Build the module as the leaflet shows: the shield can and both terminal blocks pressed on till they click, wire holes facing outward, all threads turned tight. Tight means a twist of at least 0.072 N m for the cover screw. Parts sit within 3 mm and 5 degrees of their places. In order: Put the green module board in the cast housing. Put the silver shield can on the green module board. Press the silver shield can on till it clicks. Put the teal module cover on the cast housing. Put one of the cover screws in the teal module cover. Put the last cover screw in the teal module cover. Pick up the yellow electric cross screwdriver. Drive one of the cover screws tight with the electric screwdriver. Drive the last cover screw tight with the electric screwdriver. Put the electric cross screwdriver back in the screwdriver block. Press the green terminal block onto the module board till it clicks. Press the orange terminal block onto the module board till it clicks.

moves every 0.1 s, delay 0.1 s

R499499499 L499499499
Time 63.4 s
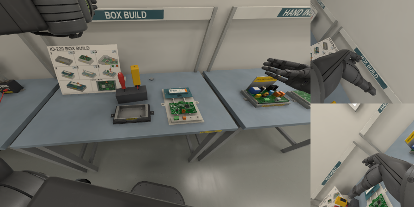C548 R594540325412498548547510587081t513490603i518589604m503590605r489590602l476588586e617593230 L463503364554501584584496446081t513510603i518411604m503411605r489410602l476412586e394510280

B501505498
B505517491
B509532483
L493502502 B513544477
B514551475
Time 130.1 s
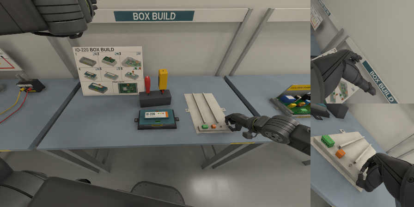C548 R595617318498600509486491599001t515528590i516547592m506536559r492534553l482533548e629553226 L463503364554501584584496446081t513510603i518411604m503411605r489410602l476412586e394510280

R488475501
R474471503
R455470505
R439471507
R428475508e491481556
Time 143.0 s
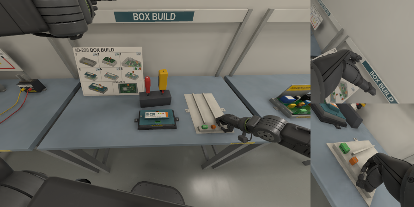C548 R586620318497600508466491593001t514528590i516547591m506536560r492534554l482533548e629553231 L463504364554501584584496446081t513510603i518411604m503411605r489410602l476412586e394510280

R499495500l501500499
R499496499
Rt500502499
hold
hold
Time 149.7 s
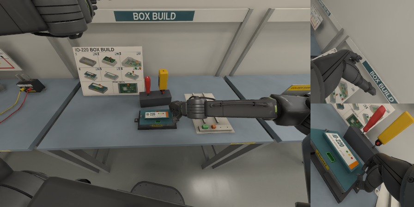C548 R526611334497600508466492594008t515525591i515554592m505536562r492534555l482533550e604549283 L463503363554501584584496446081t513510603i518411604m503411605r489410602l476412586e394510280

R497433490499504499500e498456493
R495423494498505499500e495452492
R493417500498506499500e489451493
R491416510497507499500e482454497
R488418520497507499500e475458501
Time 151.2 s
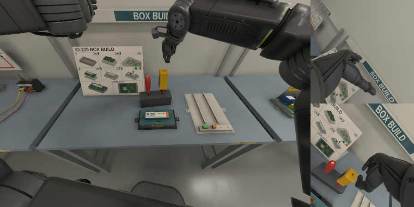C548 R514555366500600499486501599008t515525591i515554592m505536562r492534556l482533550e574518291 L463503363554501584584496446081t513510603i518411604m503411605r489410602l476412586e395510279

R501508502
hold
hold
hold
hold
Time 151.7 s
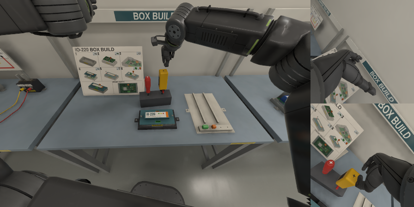C548 R514560368500600500487500599008t515525591i515554592m505536562r492534556l482533550e573521293 L463503363554501584584496446081t513510603i518411604m503411605r489410602l476412586e394510279

hold
Rt500499501i500501502m500500501
Rt500494507i499508509m499501510r500500503l500500501
Rt499481513i500521513m498512529r499500519l501497511
R501499499t500471512i500528510m498531539r497523542l499508532
Rt498471505i501524503m499549531r496550542l494535539
Ri504512500m500538515r499551526l493553525
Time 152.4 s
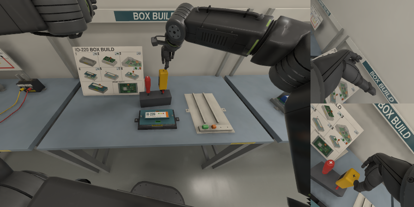C548 R514560368500600500487500599040t514508604i514575605m504546591r491534577l483530564e573521293 L463503363554501584584496446081t513510603i518411604m503411605r489410602l476412586e394510279

Ri504506499m500523502r500532506l495544506
Rm500511499r501514499l499523495
Rr500508499l500510495
Ri500501500
Rm500501500
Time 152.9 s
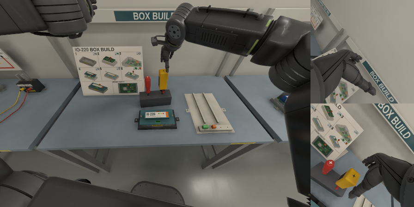C548 R514560368500600500487500599081t513489603i518589604m503589605r489588603l477584588e573521293 L463503363554501584584496446081t513510603i518411604m503411605r489410602l476412586e394510279

R500501498t500508501i500497501m500496500r500497500l500496502
R496509498500502500500t500510501i500492501m500490500r500491500
R493519497500504500500i500490500m500489500r500489500l500495502
R494529497t500505500m500494500r500496499l500497501
R496535498t500508501i500501500r500496500e498511505
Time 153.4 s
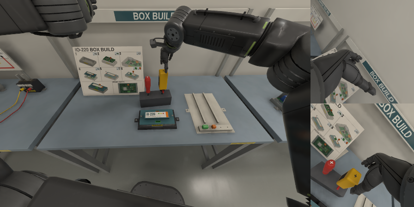C548 R513562368500600500489500599070t513498604i518580607m503581605r489582603l477580590e573522294 L463503363554501584584496446081t513510603i518411604m503411605r489410602l476412586e394510279

R500535498t501526499i500494501m500493500r500498500
R501530498t500500501i500499499m500498500
R501521498t500493499
R501513499
Rt500494499i500502500
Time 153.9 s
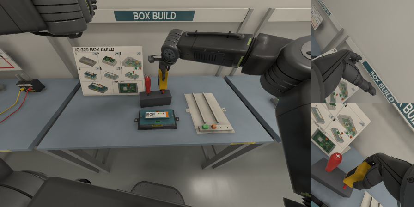C548 R512575368500600500490500600057t513507605i518576606m503576605r489578602l477576591e573526295 L463503363554501584584496446081t513510603i518411604m503411605r489410602l476412586e394510279

hold
R501500498
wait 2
Rt500501500m500499500l499500500
Rt500506500i500496500m500495500r500496500l500495501
Rl500495500
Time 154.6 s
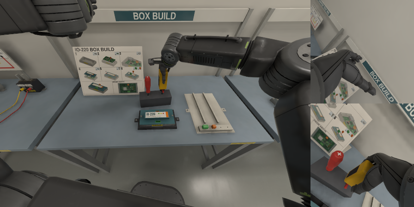C548 R512577368500600500490500600064t513501604i518578606m503577605r489578602l477576591e573527296 L463503363554501584584496446081t513510603i518411604m503411605r489410602l476412586e394510279

Rt500506500i500496500m500495500r500496500l500497500
Rt500505500i500496500m500495500r500495500l499501499
Rt500505500i500496500m500495500l499502498
Rt500505500i500496500m500495500r500495500
Rt500505500i500496500m500495500r500495500
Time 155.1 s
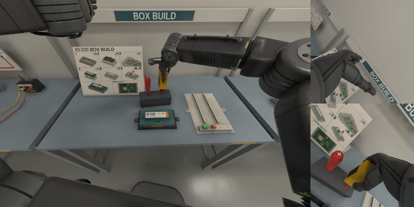C548 R512577368500600500490500600049t513509604i518572606m503569605r490571602l477569593e573527296 L463503363554501584584496446081t513510603i518411604m503411605r489410602l476412586e394510279

Rt500504500i500495500m500495500r500495500l500498499
Rt500504500i500495500m500501500r500495500l500495500
Rt500499500i500495500m500501500r500495500l500494500
Ri500495500r500495500l500494500
Rt501513498i500493499m500496499r500498499
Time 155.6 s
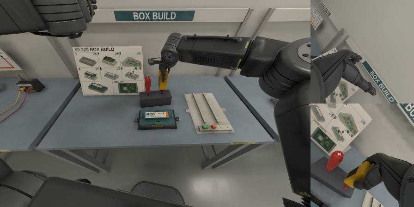C548 R512577368500600500490500600041t513513605i518565606m503567605r489565602l477565592e573527295 L463503363554501584584496446081t513510603i518411604m503411605r489410602l476412586e394510279

Rt503538488i499483496m500489498r500496499l500498500
Rt507553471i499473490m500484495r500493498
R501496499t507553468i499469488m501484495
R501490499t507552467i500466486m501481494r501491498l500498500
R501480499t505551468l500497500
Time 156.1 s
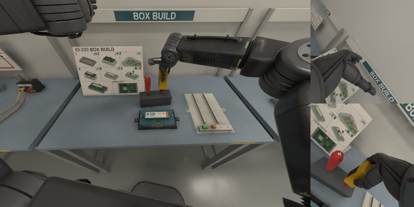C548 R512577368500600500490500600035t515517604i518565605m503565605r489564602l477562591e573527295 L463503363554501584584496446081t513510603i518411604m503411605r489410602l476412586e394510279

R500468498t505551467
R500455498
R501446498e493480493
R500441497500498500500e491478492
R498441495500495500500e491479492
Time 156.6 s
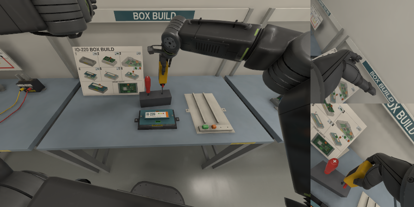C548 R512564368500600500490500600035t515517604i517565605m503565605r488563602l477559591e572522294 L463503363554501584584496446081t513510603i518411604m503411605r489410602l476412586e394510279

R492438487500490500500e491479491
R484433478501484500500e489474488
R473437464501479500500e490471485
R463450450500475500500e493475485
R456476440500472500500t503551467i500465486e500485490
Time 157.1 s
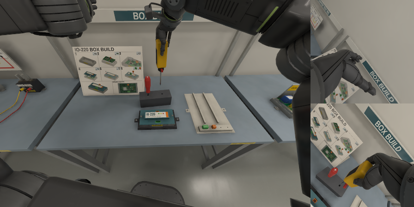C548 R507539362500600500475500597035t515517604i517565605m503565605r488563602l477559591e568512289 L463503363554501584584496446081t513510603i518411604m503411605r489410602l476412586e394510279

R453504437500471500500e505498497
R457532442500471500500e508510505
R463553450499472500500e509524513
R471564460499475500500
R479565470499479501500
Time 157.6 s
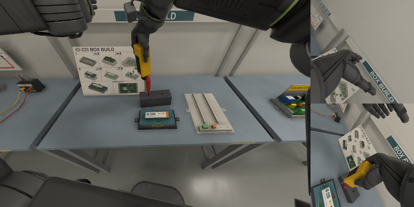C548 R489541341501600501440500580035t512517604i518565606m504565605r488564602l477559591e570510288 L463503363554501584584496446081t513510603i518411604m503411605r489410602l476412586e395510280

R487558479499485501500
R493548486499489501500
R497533491
hold
R500506497500499500500
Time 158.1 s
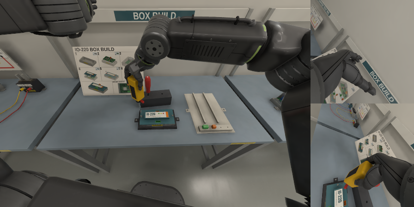C548 R483564332500600500424500565035t512517604i518564606m504565605r488564602l477559591e572522294 L463503363554501584584496446081t513510603i518411604m503411605r489410602l476412586e395510279

hold
hold
hold
R501501497
R501503495
R502505495
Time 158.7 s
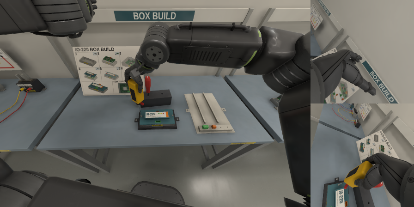C548 R482566332500600500423500564035t512517604i518564606m504565605r488564602l477559591e572523294 L463503363554501584584496446081t513510603i518411604m503411605r489410602l476412586e395510279

R501504496
R501503498
R501503498
hold
hold
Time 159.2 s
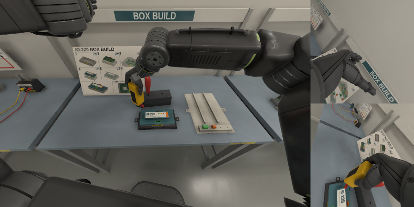C548 R483568331500600500423500564035t512517604i518564606m504565605r488564602l477559591e573524294 L463503363554501584584496446081t513510603i518411604m503411605r489410602l476412586e395510279

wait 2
Rt507551468m500480493r503491498
R501502499
R501503499
R501504499
hold
R501504499
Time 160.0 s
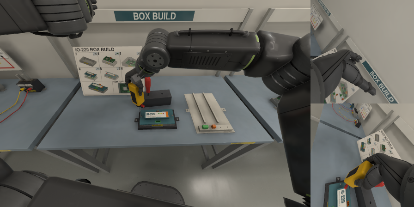C548 R483568331500600500423500564035t512517604i519564605m503565605r489564602l477559591e573524295 L463503363554501584584496446081t513510603i518411604m503411605r489410602l476412586e394510280

hold
R501505499
hold
R501504499
hold
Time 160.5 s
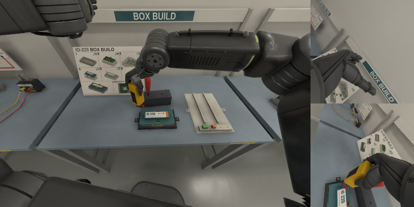C548 R483569331500600500423500564035t512517604i519564605m503565605r489564602l477559591e573524295 L463503364554501584584496446081t513510603i518411604m503411605r489410602l476412586e395510280

R501504499
R501505499
hold
R501504499t508551468i498466487r502491499
R501504499500501500500
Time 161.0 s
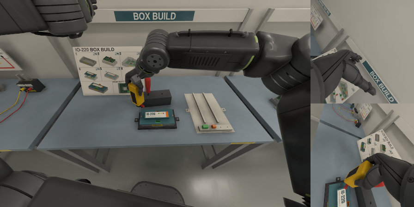C548 R482569331500600500423500564035t512517604i519564605m503565605r490564602l477559591e573524295 L463503364554501584584496446081t513510603i518411604m503411605r489410602l476412586e395510280

hold
hold
R501505499
hold
hold
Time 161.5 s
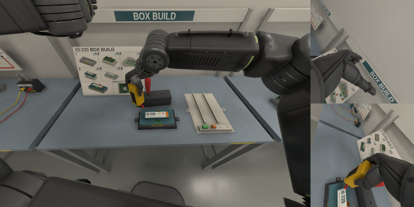C548 R482569331500600500424500565035t513517604i519564605m503565605r490564602l477559591e573524295 L463503364554501584584496446081t513510603i518411604m503411605r489410602l476412586e395510280

hold
hold
hold
hold
hold
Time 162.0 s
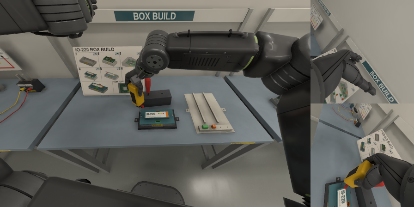C548 R482569331500600500424500565035t513517604i519564605m503565605r490564602l477559591e573524295 L463503364554501584584496446081t513510603i518411604m503411605r489410602l476412586e395510280

hold
R502505499
hold
hold
hold
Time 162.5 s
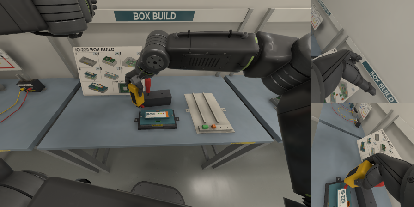C548 R482569331500600500424500565035t513517604i519564605m503565605r490564602l477559591e573524295 L463503364554501584584496446081t513510603i518411604m503411605r489410602l476412586e395510280

hold
R501504500500501500500
hold
R501505499
hold
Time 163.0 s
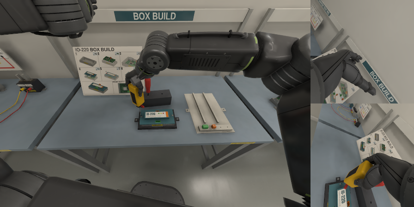C548 R482569331500600501424500565035t513517604i519564605m503565605r490564602l477559591e573524295 L463503364554501584584496446081t513510603i518411604m503411605r489410602l476412586e395510280

R501504499
hold
R501504499
R501499499500500500500
hold
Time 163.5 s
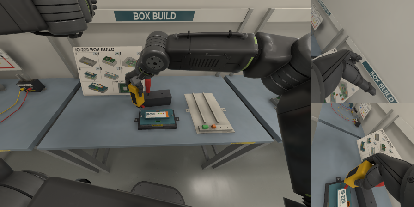C548 R482570331500600501424500565035t511517604i519564605m504565605r490565602l477559591e573524295 L463503364554501584584496446081t513510603i518411604m503411605r489410602l476412586e395510280

Rt510552467m500479492
hold
hold
R501499499
R501498499500499500500
R501496499500496500500
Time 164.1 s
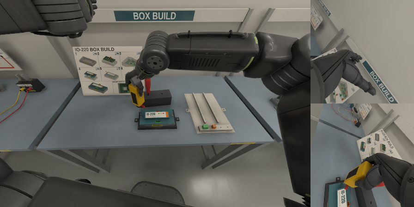C548 R483569331500600500424500565035t510516604i520563605m504565605r490565603l477559591e573524295 L463503363554501584584496446081t513510603i518411604m503411605r489410602l476412586e395510279

R501495499500493500500t512553466m500480492
R501494498500491500500
R501494498500489500500
R501495497501488500500
R501496498500488500500
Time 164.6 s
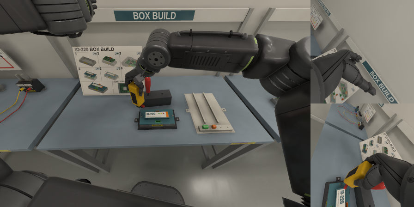C548 R483569331500600500418500557035t514516604i519563606m504564605r490563602l477559591e573526295 L463503363554501584584496446081t513510603i518411604m503411605r489410602l476412586e394510279

R501497498500488500500
R501498499500488500500
R501499499500488501500
R501499499500491501500
R501499498
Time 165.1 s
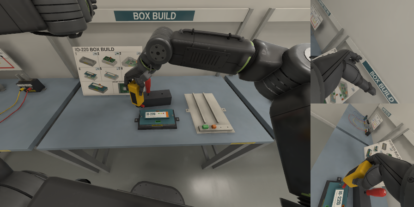C548 R483568331500600500409500542035t518516604i519564606m504563604r490562602l477559591e574530296 L463503363554501584584496446081t513510603i518411604m503411605r489410602l476412586e395510279

R501498498500498500500
Rt503553467i498466486m500482493r501493499
hold
hold
R501491499
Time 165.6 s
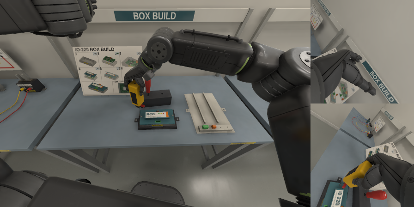C548 R483568331500600500407500538035t518516604i518564606m503563604r490561602l477559591e574531297 L463503363554501584584496446081t513510603i518411604m503411605r489410602l476412586e395510279

R504484499
R518479499500502500500e512490493
R536479500500504500500t502553466r501492498e528491488
R559483502500508500500e547495480
R576487503500511500500e558501474
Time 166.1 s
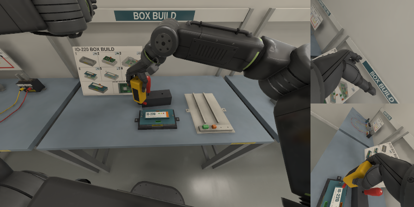C548 R487563331500600500408500539035t518516604i517564606m503563604r490561602l477559591e578529295 L463503363554501584584496446081t513510603i518411604m503411605r489410602l476412586e395510279

R583494503500512500500t501553467e561506469
R580499503500511500500e557510467
R567506502499509500500e546513471
R552510501499506500500e535513476
R532512500e521510485
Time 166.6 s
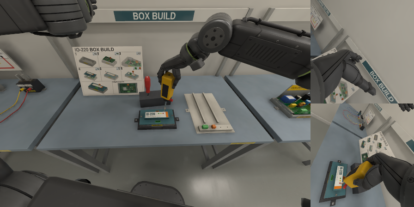C548 R517561332499600500415499552035t515516604i517563606m503563604r490562602l477559591e600531283 L463503363554501584584496446081t513510603i518411604m503411605r489410602l476412586e394510279

R516511500
R506507499500501499500
hold
hold
R500499499
